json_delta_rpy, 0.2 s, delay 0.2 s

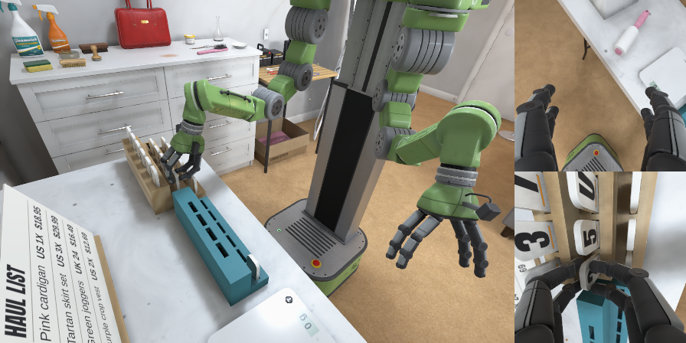R 631 -138 90, 32 -3 -95, -94 9 -33, 8, tips 18 -31 146, 18 -7 134, -18 -7 135, -18 -31 147. L 421 490 187, 37 31 -88, 74 -67 8, 126, tips 18 74 147, 18 -74 147, -18 -74 147, -18 74 147. Base. Camera 895 496 611, -54 -59 -60, -77 64 6

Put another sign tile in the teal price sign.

{"right": {"grip": 0.01, "thumb": {"thumb_x": 0.0, "thumb_y": 2.9, "thumb_z": -0.2}, "middle": {"middle_x": 0.0, "middle_y": -0.5, "middle_z": -1.5}, "ring": {"ring_x": 0.0, "ring_y": 2.0, "ring_z": -0.3}}}
